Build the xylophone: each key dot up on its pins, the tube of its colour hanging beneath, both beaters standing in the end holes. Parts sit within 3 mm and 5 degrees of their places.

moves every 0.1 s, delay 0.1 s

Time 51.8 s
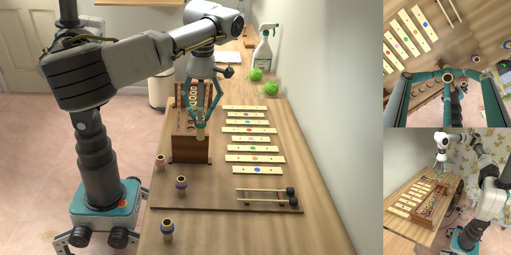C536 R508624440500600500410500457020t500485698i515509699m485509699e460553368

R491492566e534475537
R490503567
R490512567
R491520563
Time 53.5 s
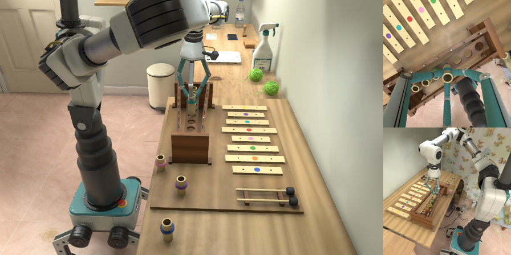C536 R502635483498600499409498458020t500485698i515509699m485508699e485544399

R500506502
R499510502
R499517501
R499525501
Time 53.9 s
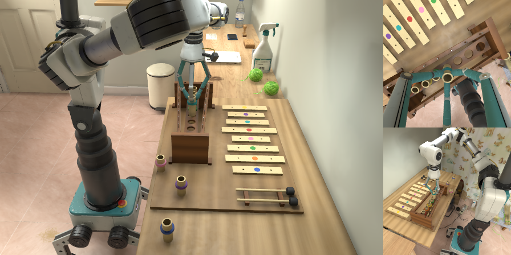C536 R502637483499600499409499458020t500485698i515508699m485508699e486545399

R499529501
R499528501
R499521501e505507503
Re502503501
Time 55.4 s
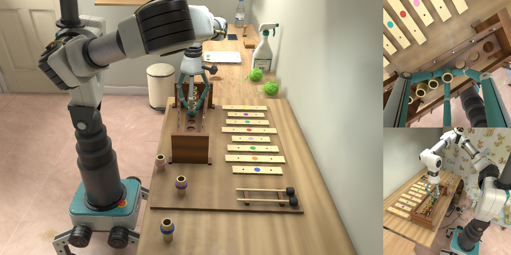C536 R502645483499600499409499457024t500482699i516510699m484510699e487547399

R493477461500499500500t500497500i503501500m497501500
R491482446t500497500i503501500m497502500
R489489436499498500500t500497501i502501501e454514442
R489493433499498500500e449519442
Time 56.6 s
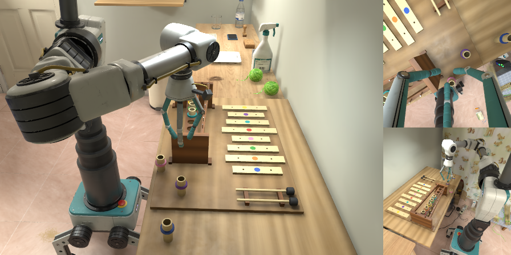C536 R494640422500600500412500453034t500476700i520512700m480512699e436574352

R489511434499499500500
R489512434499498500500
R489514434
R489515434499498500500
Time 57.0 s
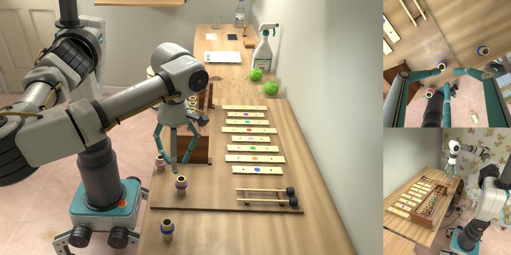C536 R491644398500600500413500451034t500476700i520512700m480512699e417589348

R490517437
R490518442499498500500
R492518455
R494515469
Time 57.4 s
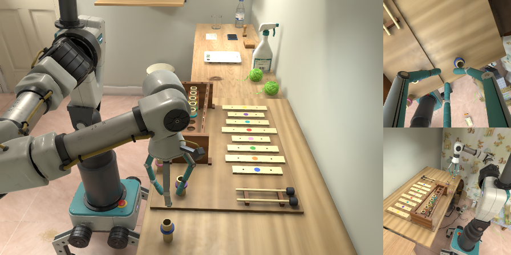C536 R488650376500600501414500450034t500476700i520512700m480512699e405599349

R497510484
hold
hold
hold
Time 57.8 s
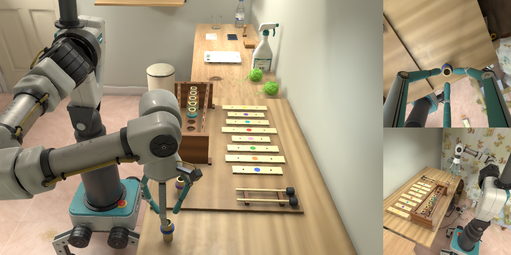C536 R487654370500600500414500449034t500476700i520512700m480512699e403600349

hold
R499507502e498506501
R500516502
R500522502
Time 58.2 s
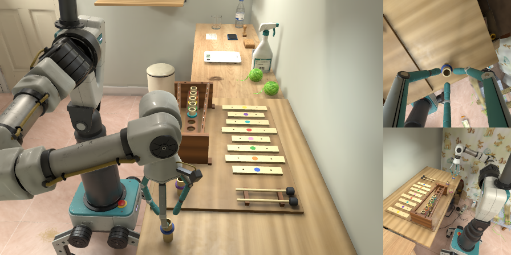C536 R487656370500600500414500449034t500476700i520512700m480512699e402601349

R500522502
R499515502
hold
R499501501
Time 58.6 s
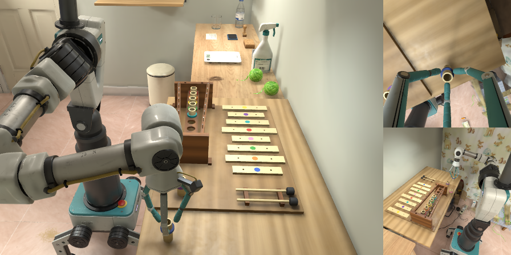C536 R487663371500600500414500449034t500476700i520512700m480512699e402601349

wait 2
Rt500505500i495497500m503498501
hold
Rt500506500i495497500m504498501
Rt500505500i496498500m505497500
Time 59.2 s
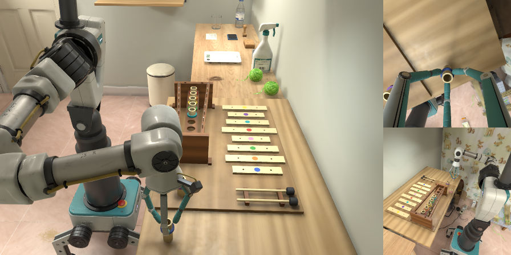C536 R487663370500600500414500449026t500481700i516509700m482510700e401601349

Rt500503499i495498498m505497498
Rt500508497i489494496m511494496
Rt500513495i483490493m516490493
Rt500514495i483490493m517490493
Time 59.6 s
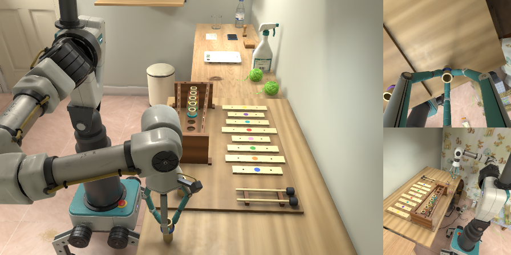C536 R487663370500600500414500449021t500484699i514508699m485509699e401601349

R499494501t500512496i483490493
R499486502
R500474508
R502463519
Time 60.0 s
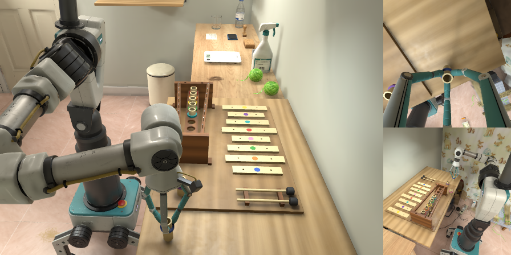C536 R487660371500600500414500449020t500484699i514508699m485509699e402601349

R505457532
R506457545
R507461553
R507465558
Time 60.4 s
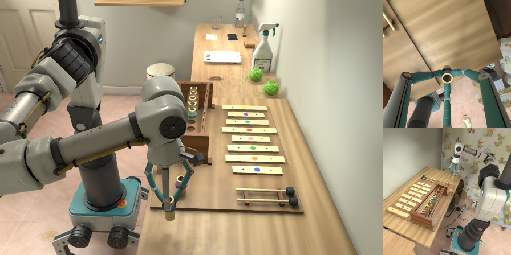C536 R489647382500600499414500449020t500484699i514508699m485509699e411594348

R508469560
R508471561e542466504
R508474562
R508476563e544459511
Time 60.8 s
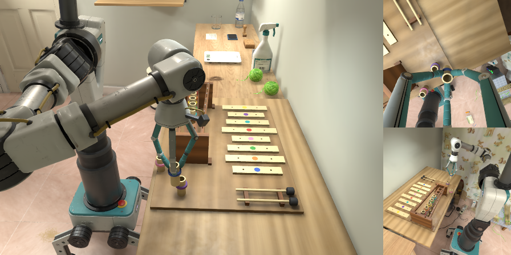C536 R492636402500600499414499449020t500484699i514508699m485509699e427581349

R508479564e546459515
R509481564501501501500e546457519
R509483565e548462523
R509485565e549464528
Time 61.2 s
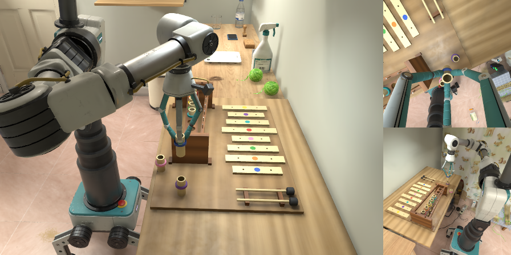C536 R495629424499600499414499450020t500484699i514508699m485509699e444566356

R508488566e548466532
R508492567
R508497567
R509502567
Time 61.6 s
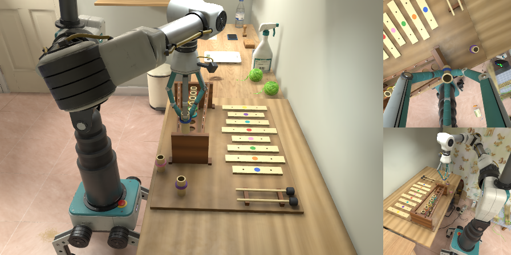C536 R497626443499600499413498450020t500484699i514508699m485509699e458556366

R508509563e544483543
R507518558e540489541
R505523546
R503524530
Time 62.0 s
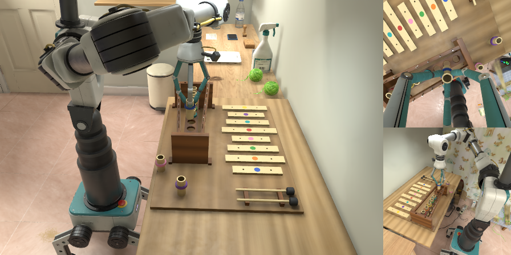C536 R501630467499600499413498450020t500484699i514508699m485509699e477548385

R501519515
hold
R499504502
hold
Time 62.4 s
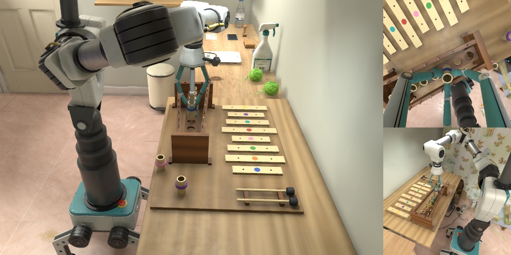C536 R501636473499600500413499450020t500484699i514508699m485509699e481549388

hold
hold
R499503501499500500500
R499509501
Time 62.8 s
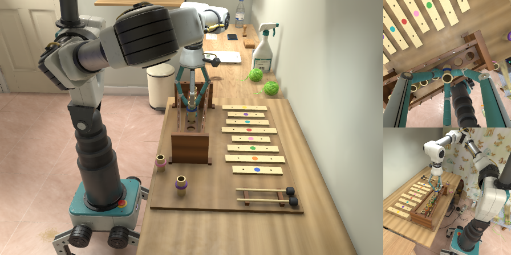C536 R502637473499600500413499450020t500484699i514508699m485509699e481549388

R499518501
R499524501499500500500
R499527501
R499526502
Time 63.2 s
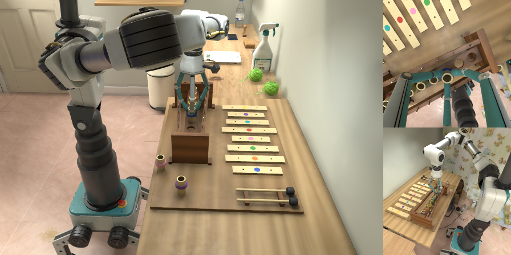C536 R502644473499600499413498450020t500484699i514508699m485509699e483552389

R499518501e504508501
Re501504499
hold
hold
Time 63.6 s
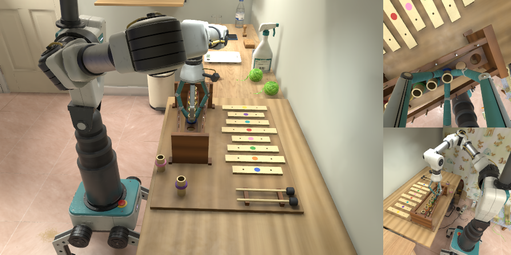C536 R502649473499600498413498450020t500484699i514508699m485509699e485554390

hold
hold
R499498501t500506498i491495497m509495497
R499495501t500501500i500500501m500500501
R499488501t500499500i501500500m499500500
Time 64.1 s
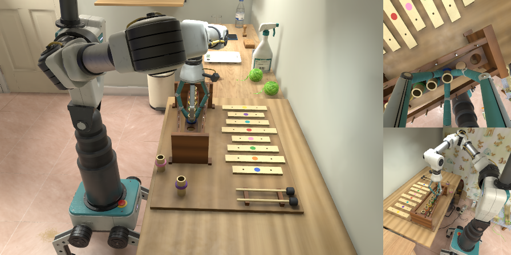C536 R502649473499600498413498450020t500484699i514508699m485509699e485554390

R499481500500501500500t500498500i501501500m499501500
R495473495500506500500t500498500i501501499m499501499
R489469486500513500500t500497500i502501500m498501500
R479471470500523499500i502501500m498501500e463491467
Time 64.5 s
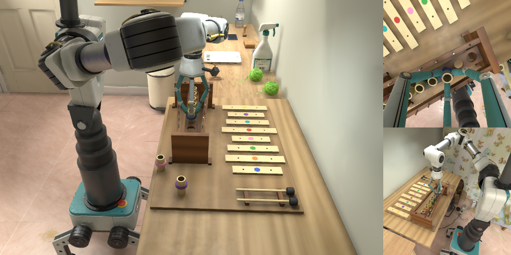C536 R501641471499600499410498456026t500481699i516510699m483511699e481551387

R469478455500531499500t500497500i503502500e450498455
R462490444500536499500e440510445
R460501440500538500500i502501500m499500500e435523442
R460513441500539500500t500499501e434535446
